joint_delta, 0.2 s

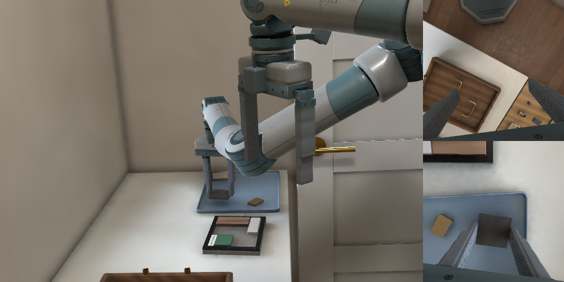R joints 57 22 95 90 121 97 -153, 301 -755 46, 0 0 -100, 67 -75 0, 59. L joints 107 9 -89 82 107 -95 74, 601 -44 398, 0 0 -100, 0 100 0, 128. Torso joints 772. Base. Camera 1105 654 706, -46 -84 -29, -86 50 -7

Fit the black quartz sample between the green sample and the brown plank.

R519449473565483524478491 B500500500
